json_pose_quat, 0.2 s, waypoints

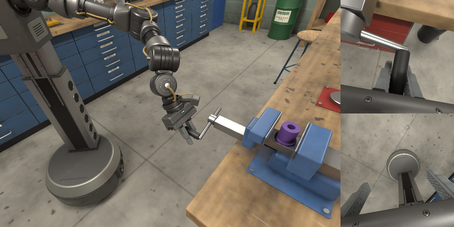R 387 15 1297, 0 0 -100, 0 -100 0, 110. L 469 755 894, 35 40 -85, 71 -71 -4, 22. Camera 895 682 1390, -75 1 -66, 7 100 -6
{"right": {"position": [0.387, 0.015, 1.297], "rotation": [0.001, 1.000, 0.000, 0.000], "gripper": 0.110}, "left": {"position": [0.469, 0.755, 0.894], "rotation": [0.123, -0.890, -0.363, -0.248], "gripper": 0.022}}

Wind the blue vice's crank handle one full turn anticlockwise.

{"right": {"position": [0.386, 0.014, 1.297], "rotation": [0.000, 1.000, 0.001, 0.000]}, "left": {"position": [0.472, 0.753, 0.943], "rotation": [0.128, -0.888, -0.367, -0.246], "gripper": 0.000}}
